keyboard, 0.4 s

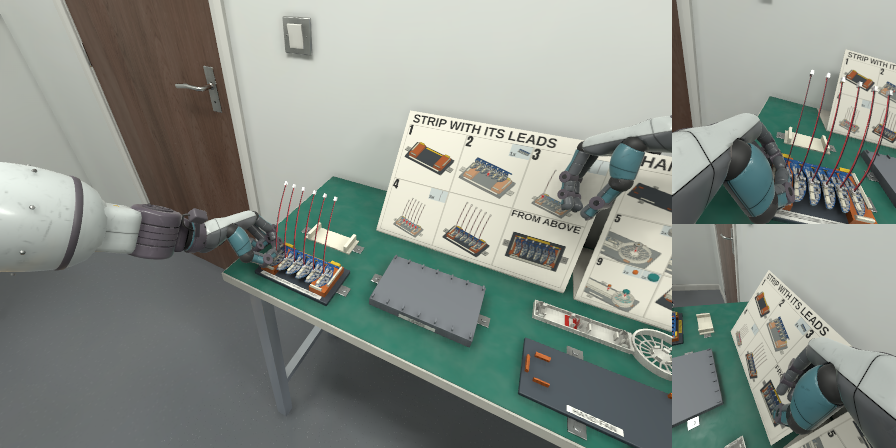R 438 328 480, -22 95 -21, -22 17 96, 15, tips 21 40 153, 30 75 154, 6 75 154. L -130 496 527, 70 70 -11, -16 0 -99, 0, tips 27 -49 131, 28 -66 134, 9 -54 81. Base. Camera 525, 0 61 79, 100 0 0

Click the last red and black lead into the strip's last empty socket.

R> x1 L> a1 r6 middle 0 -2 0
